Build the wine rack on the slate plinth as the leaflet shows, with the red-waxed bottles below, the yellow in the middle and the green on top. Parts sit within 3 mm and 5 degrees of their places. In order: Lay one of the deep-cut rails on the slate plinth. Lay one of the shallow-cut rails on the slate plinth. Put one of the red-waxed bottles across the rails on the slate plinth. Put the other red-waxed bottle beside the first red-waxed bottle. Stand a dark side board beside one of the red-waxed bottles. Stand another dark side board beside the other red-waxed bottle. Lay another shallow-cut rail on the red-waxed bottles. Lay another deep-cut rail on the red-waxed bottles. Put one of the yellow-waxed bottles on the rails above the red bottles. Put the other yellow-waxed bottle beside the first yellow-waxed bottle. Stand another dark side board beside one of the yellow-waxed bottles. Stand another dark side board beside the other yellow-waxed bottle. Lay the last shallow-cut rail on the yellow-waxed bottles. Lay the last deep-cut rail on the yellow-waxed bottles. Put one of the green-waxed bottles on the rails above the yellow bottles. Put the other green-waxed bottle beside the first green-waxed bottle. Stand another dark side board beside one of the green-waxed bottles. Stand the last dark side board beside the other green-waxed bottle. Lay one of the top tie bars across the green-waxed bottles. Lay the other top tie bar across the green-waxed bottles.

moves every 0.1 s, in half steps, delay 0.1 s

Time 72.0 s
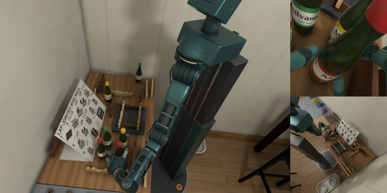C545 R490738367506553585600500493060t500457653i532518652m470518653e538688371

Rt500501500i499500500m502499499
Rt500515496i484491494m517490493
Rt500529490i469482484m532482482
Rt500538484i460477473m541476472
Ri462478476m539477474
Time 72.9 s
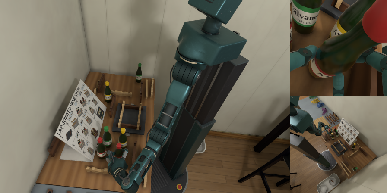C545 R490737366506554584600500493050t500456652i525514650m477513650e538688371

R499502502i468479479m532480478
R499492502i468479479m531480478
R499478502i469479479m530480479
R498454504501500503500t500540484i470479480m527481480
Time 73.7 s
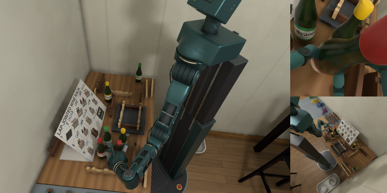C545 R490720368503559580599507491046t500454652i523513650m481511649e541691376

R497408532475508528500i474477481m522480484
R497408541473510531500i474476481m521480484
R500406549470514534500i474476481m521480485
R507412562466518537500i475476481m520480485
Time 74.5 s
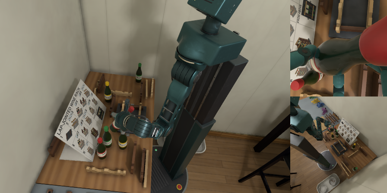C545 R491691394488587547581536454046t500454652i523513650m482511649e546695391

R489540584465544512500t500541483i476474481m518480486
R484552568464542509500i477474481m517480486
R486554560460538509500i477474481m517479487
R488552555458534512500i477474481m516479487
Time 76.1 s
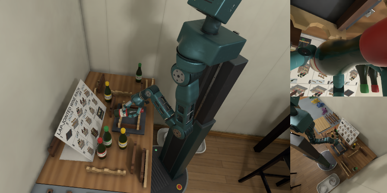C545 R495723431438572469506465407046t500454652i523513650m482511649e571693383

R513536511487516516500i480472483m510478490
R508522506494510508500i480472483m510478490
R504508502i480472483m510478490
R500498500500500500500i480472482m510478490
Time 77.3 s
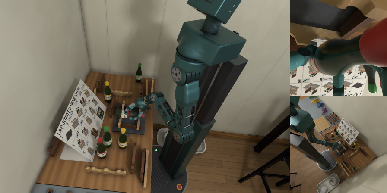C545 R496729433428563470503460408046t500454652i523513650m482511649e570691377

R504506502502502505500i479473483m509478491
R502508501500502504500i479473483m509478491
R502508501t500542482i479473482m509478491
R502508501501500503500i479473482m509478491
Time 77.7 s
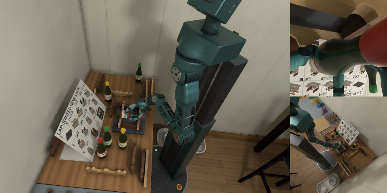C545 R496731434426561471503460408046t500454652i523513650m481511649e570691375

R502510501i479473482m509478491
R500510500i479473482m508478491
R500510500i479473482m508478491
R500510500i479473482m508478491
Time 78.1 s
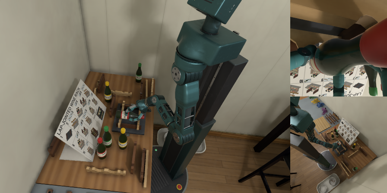C545 R496733434426560471503460408046t500454652i523513650m481511649e570691375

R502510501i479473482m508478491
R500510500i479473482m508478491
R500510500i479473482m508478491
Ri479473482m508478491
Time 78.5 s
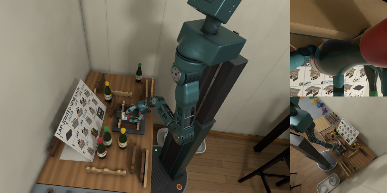C545 R496736434425560471503460408046t500454652i523513650m481511649e570691375

Ri479473482m508478491
Ri479473483m508478492
Ri479473482m508478491
R500502500t500533488i480481487m509486494
Rt500512498i494493497m502495499
R502504501t500499500i501500500m499500500
Rt500499500m499501500
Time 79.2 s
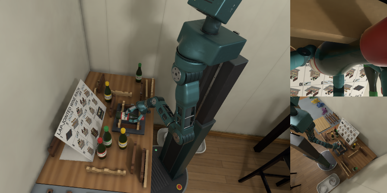C545 R496736434425560471503460408047t500454652i524514650m481511649e570691375

R500504500t500498500i501501500m498501500
Rt500498500i501501500m498501500
Rt500495500i507504500m492504501
R501498503t500489500i519511501m478513502
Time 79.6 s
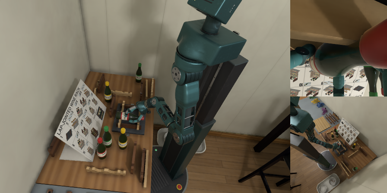C545 R496736434425560472503460408052t500451652i526515650m479512649e570691375

R502492505t500486500i523513501m471517502
R506474505t500491501i517510502m478513502
R512456504501498498500t500497501m489506501
R510438498505490494500t500502500
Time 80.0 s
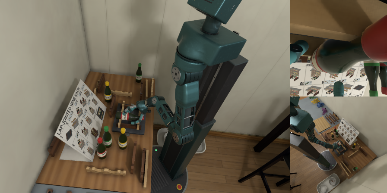C545 R498731435426561471503461408098t500438653i548528653m452528652e568691375

R504430491510480489500t500504500
R490440479517468484500t500505500
R478458469523458480500t500504500
R469472460527454478500
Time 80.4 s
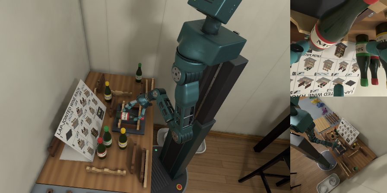C545 R497720432437570466516469406096t500442653i548528653m452528653e570693381

R466480456527454478500
R464484455529456479500
R465486453530458481500
R466488452530458481500
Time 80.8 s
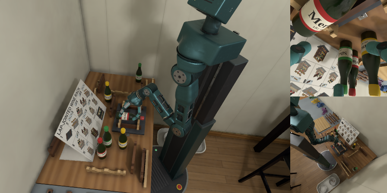C545 R491717423461586466542484411095t500444653i548528653m452528653e568695394

R467490450531458482500
R468490448531458482500
R467490445534460481500
R464490442536460482500
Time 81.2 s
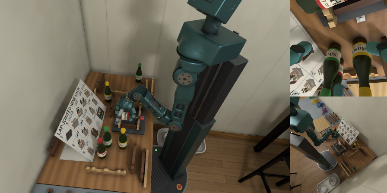C545 R485715412482596479566496425095t500444653i548528653m452528653e559696401

R462490438538460483500
R459490439539462484500
R459490439541464485500
R458492436542464483500
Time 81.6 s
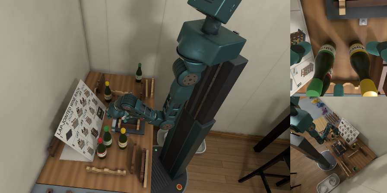C545 R477713401497600505584505446095t500444653i548528653m452528653e544695398

R460494433544466484500
R468494430543468486500
R477498426545468487500
R481502426546470489500
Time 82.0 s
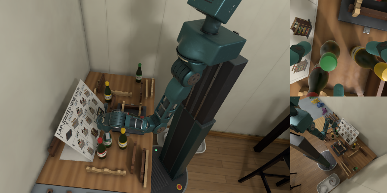C545 R470711385503591541596508474095t500444653i548528653m452528653e534692387

R483508427547470492500
R484516429547468495500
R490526435548468497500
R500532442547468501500
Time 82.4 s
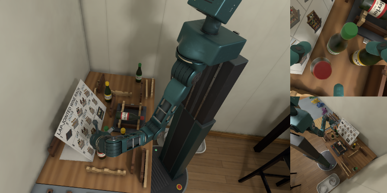C545 R466714371494571570600509499095t500444653i548528653m452528653e532689377

R512536445547468501500
R520540452546466503500
R524542456545466505500
R526544466543468504500
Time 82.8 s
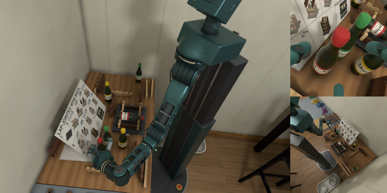C545 R468720362476547585597507523095t500444653i548528653m452528653e537688371

R523542476538472504500
R513542493529478501500
R504536506520484501500
R500522509509490500500
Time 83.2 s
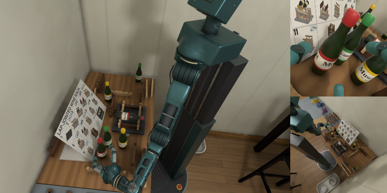C545 R472728358459523588591501542095t500444653i548528653m452528653e539688368

R501508507503496499500
hold
R500500500
hold
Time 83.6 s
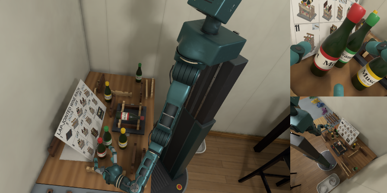C545 R472730360456521588589500545095t500444653i548528653m452528653e540688369

R497502501t500502500i498499500m502499500
R488512519t500504500i496498500m504498500
R481522538499502502500t500504500
R478532549t500504500i496498500m504498500
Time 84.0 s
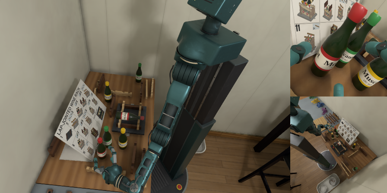C545 R470731362457521588590500544090t500446653i546527653m454527653e539688371

R475534550t500505500i496498500m504498500
R479528541i496498500m504498500
R486518529t500505500i496498500m504498500
R493510514t500505500i496497500m504497500
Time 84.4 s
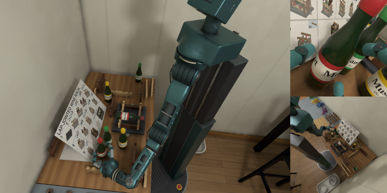C545 R466737371457521588590500544081t500451653i542524653m458524653e537689374

Rt500505500i496497500m504497500
Rt500505500i496497500m504497500
Rt500505500i495497500m504497500
Rt500505500i495497500m501500500
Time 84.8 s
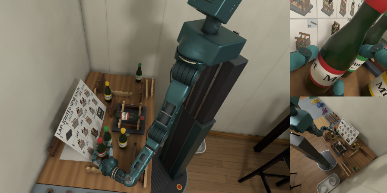C545 R465738372457521588590501544070t500457653i538522653m462522653e537689374

Rt500500499i495497500
Rt500502499i499499499m502499499
Rt500515496i483490494m519489494
Rt500529490i467481484m535480485
Rt500538484i458476475m543475476
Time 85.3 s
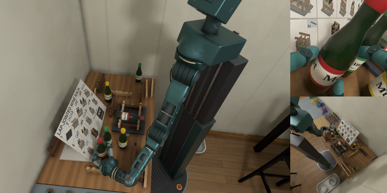C545 R465738372457521588590500544061t500458652i531518651m467519651e537689374

Rt500539483i462478477m539477478
Rt500540484i466480480m532481482
Ri470481482m527483485
R497504501500500500500i471481482m525483485
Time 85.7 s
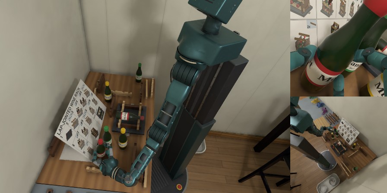C545 R465737372457521588590501544053t500455652i526515650m475514650e537689374

Ri471480482m525482485
R502504501i472479482m525482485
Ri472478483m524481485
R502496501i473477483m524480485
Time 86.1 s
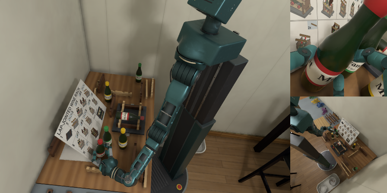C545 R465737372457521588590501544053t500455652i526515650m475514650e537689374

R502486501i473477483m523480485
R500468500i474476482m522479485
R499448502499502502500i476476483m520480486
R495424506488510505500t500543483i476476483m519480487
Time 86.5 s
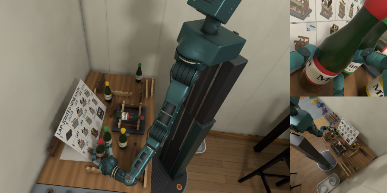C545 R465733372457521588590500544051t500454652i525514650m477513649e540691378

R491408513477520511500i477475483m517480487
R485404521466528514500i478475484m517480488
R482414527461534516500i478475484m516480488
R482424531458536517500i479474484m515480489
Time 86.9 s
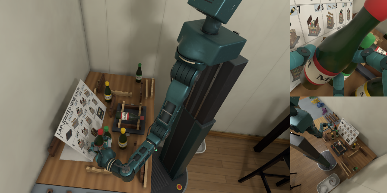C545 R463716376469536588595514528050t500453652i524514650m478513649e539691380

R484432537457536519500i480474484m514480489
R489440544455534518500i480474484m513480489
R495448549456534516500i481473485m512480490
R500458554458536517500i481473485m511479490
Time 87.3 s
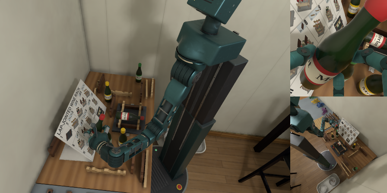C545 R461703384485561578596529496050t500453652i524514650m478513649e533690381

R504464558458536517500i482472485m511479491
R512476564458536517500i482472485m510479491
R520486571457538514500i482472485m509479491
R529500575458538512500i482472485m509478491
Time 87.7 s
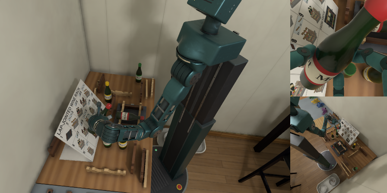C545 R462698396495582557586532461050t500453652i524514650m478513649e529690386

R534508575460538513500i483473485m508477491
R538516575460540513500i483473486m508477491
R542522577461540512500i483473486m507477491
R545526579459540511500i483473485m507477491
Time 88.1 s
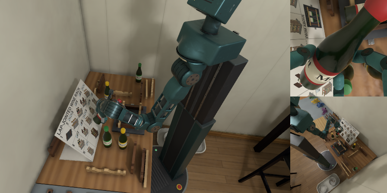C545 R470701411500596530568522430050t500453652i524514650m478513649e532692396

R547528580461540512500i482473485m507477491
R548530578461540512500i482473486m507477492
R547532575462540512500i482473486m507477492
R546532573465538512500i482473486m507477492
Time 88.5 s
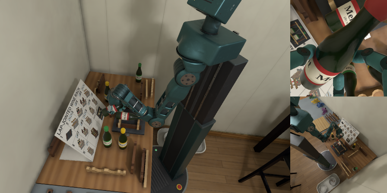C545 R479708427496600500543501410050t500453652i524514650m478513649e539694405

R547532571465538512500i482473486m507477492
R546534568465538512500t500544482i482473485m506477492
R546538568467538512500i482473485m506477492
R546544564468536511500i482473485m506477492
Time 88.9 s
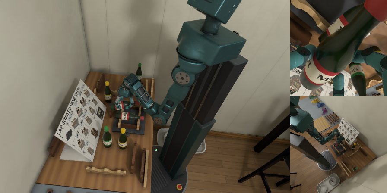C545 R490717442482595473515476404050t500453652i524514650m478513649e546695409

R541546556472532511500i482473485m506477492
R530548542478526509500i482473485m506477492
R520544528486518506500i482473485m506477492
R512526513i482473485m506477492
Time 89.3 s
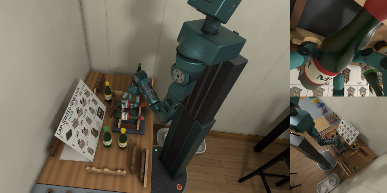C545 R496727451470587461499459409050t500453652i524514650m478513649e550695410

Ri482473485m505477492
R502498501i482473485m505477492
R500498500i482473485m505477493
Ri482473485m505477493
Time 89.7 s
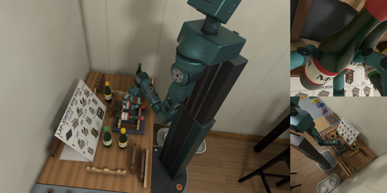C545 R496728452470587461498459409050t500453652i524514650m478513649e550695409

R500502500i482473485m505478493
R502506501501498503500i481473485m505478493
R502506501502498505500i481473485m505478493
R502506501502498505500i481473485m504478493
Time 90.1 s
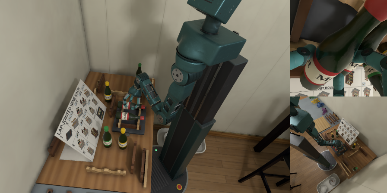C545 R496729452469587462500460409050t500453652i524514650m478513649e551696408

R503506499i481473485m504478493
R503508499501498503500i481473485m504478494
R502508501501498503500i481473485m504478494
R502508501i481473485m504478494
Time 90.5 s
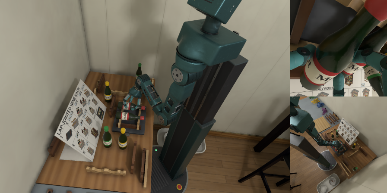C545 R497731452467586461502460408050t500453652i524514650m478513649e552696407

R502508501i481473485m504478494
R500508500i481473485m504478494
R500508500i481473485m504478494
R500508500i481473485m504478494
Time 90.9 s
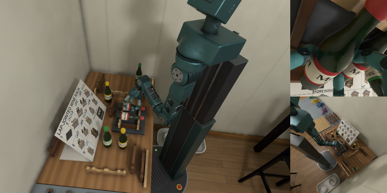C545 R496733452467586462502460408050t500453652i524514650m478513649e553696407

R502510501i481473485m504478494
R502508501i481473485m503478494
R500508500i481473485m503478494
R501508498i481473485m503478494
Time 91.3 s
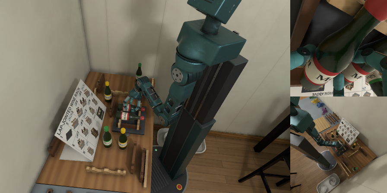C545 R496735452467586462502460408050t500453652i524514650m478513649e553696406

Ri481473485m504478494
Ri481473485m504478494
Ri481473485m504478494
Ri481473485m504478494
R500502500t500535488i482481489m505485496
R500504500t500512498i494493498m502495499
Rt500499500i501500500m499500500
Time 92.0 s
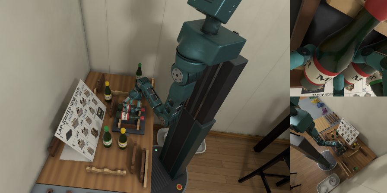C545 R497736452467586462502460408051t500453652i525514650m478513649e553696406

Rt500499500m499501500
Rt500499500i501501500m498501500
Rt500499500i502501500m497502500
Rt500495500i507504501m492505501
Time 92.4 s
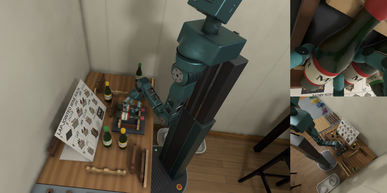C545 R496736452467586462502460408055t500450652i526515650m477514649e553696406

R501502503t500490500i519511502m479512503
R502496505t500492500i522512501m479512503
R502484505t500497500i513508501m486508502
R502472505t500502500i504502500m495503501
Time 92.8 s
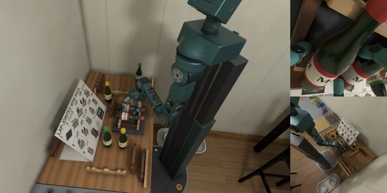C545 R497736453467586462502460408088t500442652i544525652m458524652e553696406

R504458506t500504500
R505450507t500504500
R504466504t500504500
R502488501t500503500
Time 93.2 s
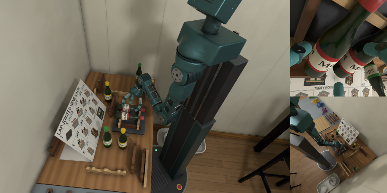C545 R498727454467586462502461408088t500446652i545526652m456526652e551695409

hold
hold
R482492504507494499500t500503500i497499500m502499500
R461484512516486499500t500508500i493496500m507496500
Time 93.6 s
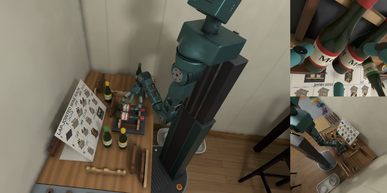C545 R497726454468587463503462408086t500448652i545526652m456525652e551695410

R439476519526478497500t500512500i489494500m510494500
R425476525533472496500t500512500i490494500m510494500
R416480529538468499500t500512500i490494500m510494500
R412490532540466500500t500504499i495497499m506497499
